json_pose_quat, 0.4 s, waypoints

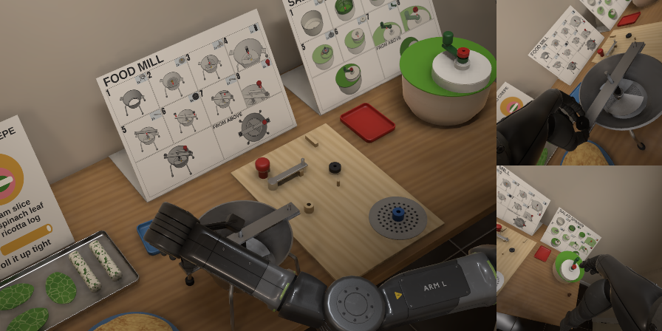R 437 -10 442, 0 0 -100, 100 0 0, 96, tips 15 -12 123, 21 106 124, 4 106 125, -13 107 122, -28 104 102. L 387 713 184, 0 1 -100, -96 27 0, 23, tips 15 -27 124, 22 -66 126, 4 -64 125, -13 -57 122, -27 -59 109. Base. Camera -566 945 1350, 67 -26 -70, -41 -91 -6
{"right": {"position": [0.437, -0.010, 0.442], "rotation": [0.000, 0.707, 0.707, -0.001], "gripper": 0.096, "thumb": [0.015, -0.012, 0.123], "index": [0.021, 0.106, 0.124], "middle": [0.004, 0.106, 0.125], "ring": [-0.013, 0.107, 0.122], "little": [-0.028, 0.104, 0.102]}, "left": {"position": [0.387, 0.713, 0.184], "rotation": [0.001, -0.603, 0.798, 0.003], "gripper": 0.023, "thumb": [0.015, -0.027, 0.124], "index": [0.022, -0.066, 0.126], "middle": [0.004, -0.064, 0.125], "ring": [-0.013, -0.057, 0.122], "little": [-0.027, -0.059, 0.109]}, "base": [0.000, 0.000, 0.000]}

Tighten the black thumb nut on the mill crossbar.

{"right": {"position": [0.435, -0.009, 0.443], "rotation": [0.001, 0.707, 0.707, -0.001]}, "left": {"position": [0.386, 0.713, 0.184], "rotation": [0.001, -0.854, 0.520, 0.003], "gripper": 0.034, "thumb": [0.015, -0.022, 0.124], "index": [0.021, -0.072, 0.125], "middle": [0.004, -0.071, 0.126], "ring": [-0.013, -0.069, 0.122], "little": [-0.027, -0.071, 0.109]}}
